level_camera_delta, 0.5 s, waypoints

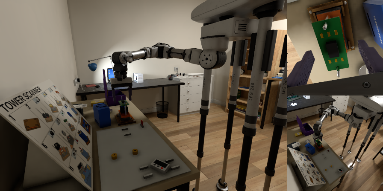R -125 217 790, 0 100 1, -95 0 -32, 76. Base. Camera 1160, -1 24 97, 100 3 0

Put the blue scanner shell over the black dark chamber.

R370480500500476500500 B500500500
